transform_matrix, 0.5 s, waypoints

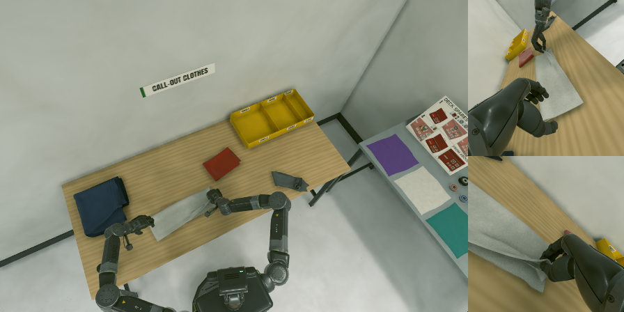R 574 -140 37, 14 2 -99, 98 11 14, 0, tips 16 45 122, 22 56 126, 5 55 125, -13 49 121, -27 52 109. L 552 260 102, 1 -9 -100, -19 98 -9, 54, tips 15 -13 124, 21 -81 125, 4 -81 125, -12 -81 122, -28 -84 109. Base. Camera 9 60 1736, 40 -24 -88, -44 -90 4
right matrix: -0.115 0.983 0.143 0.574 0.993 0.113 0.017 -0.140 0.000 0.144 -0.990 0.037; gripper: 0.000; thumb: 0.016 0.045 0.122; index: 0.022 0.056 0.126; middle: 0.005 0.055 0.125; ring: -0.013 0.049 0.121; little: -0.027 0.052 0.109
left matrix: -0.981 -0.193 0.014 0.552 -0.194 0.977 -0.086 0.260 0.003 -0.087 -0.996 0.102; gripper: 0.054; thumb: 0.015 -0.013 0.124; index: 0.021 -0.081 0.125; middle: 0.004 -0.081 0.125; ring: -0.012 -0.081 0.122; little: -0.028 -0.084 0.109
base: 0.000 0.000 0.000

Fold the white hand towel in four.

right matrix: -0.116 0.983 0.141 0.567 0.993 0.115 0.019 -0.140 0.003 0.142 -0.990 0.029; thumb: 0.021 0.076 0.103; index: 0.019 0.034 0.115; middle: 0.005 0.045 0.119; little: -0.027 0.053 0.109
left index: 0.021 -0.080 0.125; little: -0.028 -0.083 0.109
